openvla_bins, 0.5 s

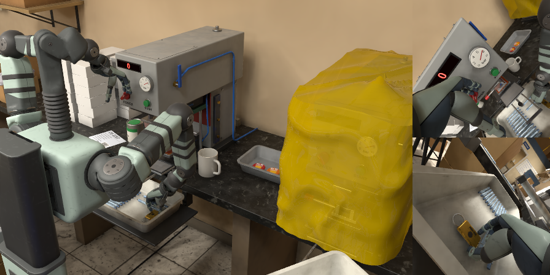R -197 284 1683, -2 89 46, -84 -26 47, 18, tips 13 18 104, 13 61 105, 5 36 63, -8 34 56. L -299 -144 1489, 0 89 45, -60 36 -72, 81, tips 13 10 103, 18 -89 104, 3 -89 105, -11 -90 102. Camera 1028, 0 -89 -45

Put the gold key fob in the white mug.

128 128 128 128 128 128 1 128 137 126 129 120 126 128 128 125 128 128 126 128 128 128 128 128 128 255 128 128 128 128 128 128 128 128 128 128 128 128
